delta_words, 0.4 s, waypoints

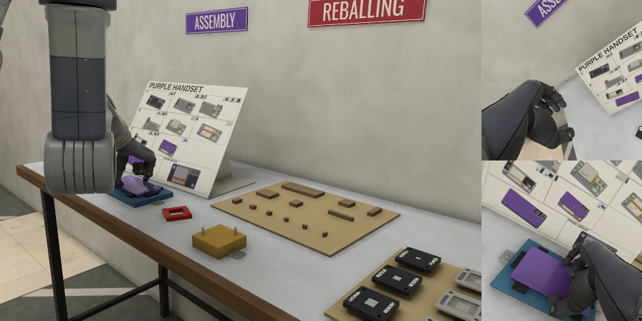R -270 305 936, -15 98 13, 68 1 73, 37, tips 15 11 117, 14 82 117, 7 44 67, -10 41 59, -22 41 53. L -475 -62 1144, 0 100 -1, -62 -1 -78, 38, tips 15 -21 125, 21 -74 125, 4 -73 125, -13 -73 121, -28 -76 109. Base. Camera 335, 0 25 97, 100 -1 0

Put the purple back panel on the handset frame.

R down 3 near 1 tipaway 0 open 20t501488507i501518508m500499508r500499506l500499505 L right 0 open 1t500500500i500500500m501501500r500500500l500500500
